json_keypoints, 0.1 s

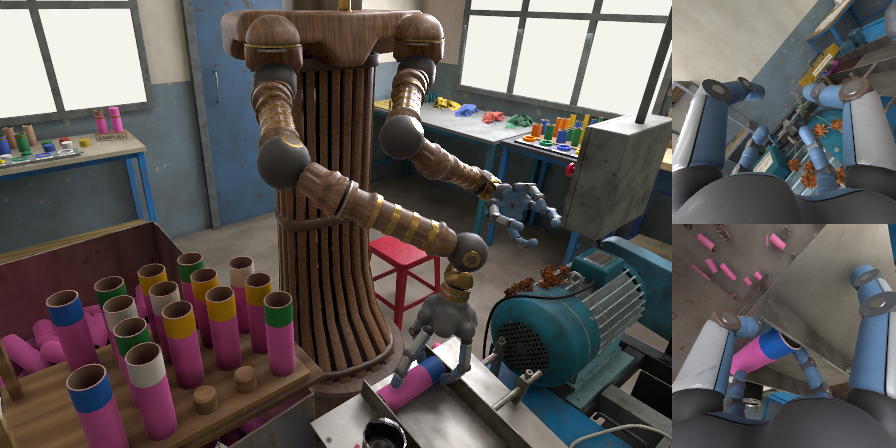R 757 -136 861, 5 -21 -98, 99 17 1, 46, tips 0 -33 178, 116 0 176, -1 33 178, -116 0 176. L 644 246 1085, 97 -26 0, -26 -97 0, 79, tips 0 50 179, 49 0 179, 0 -49 179, -49 0 179. Base. Camera 1322 -666 1598, -80 40 -45, 44 90 1
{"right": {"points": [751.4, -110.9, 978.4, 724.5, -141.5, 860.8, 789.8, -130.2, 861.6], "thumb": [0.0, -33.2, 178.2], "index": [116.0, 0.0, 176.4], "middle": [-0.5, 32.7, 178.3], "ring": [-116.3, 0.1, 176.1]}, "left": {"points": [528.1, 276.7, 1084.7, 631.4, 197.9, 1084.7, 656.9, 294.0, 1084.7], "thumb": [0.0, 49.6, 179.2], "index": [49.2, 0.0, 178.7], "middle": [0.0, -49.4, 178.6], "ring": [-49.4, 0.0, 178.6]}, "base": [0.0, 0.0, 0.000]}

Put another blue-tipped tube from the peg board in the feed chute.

{"right": {"points": [751.7, -112.2, 976.0, 731.3, -140.6, 858.2, 783.1, -131.7, 858.8], "thumb": [0.0, -32.7, 177.7], "middle": [-0.5, 31.7, 177.8], "ring": [-115.5, 0.2, 176.5]}, "left": {"points": [528.2, 276.4, 1084.8, 631.5, 197.8, 1084.7, 656.9, 293.6, 1084.8], "index": [49.6, 0.0, 178.8], "middle": [0.0, -49.3, 178.7], "ring": [-49.3, 0.0, 178.7]}}
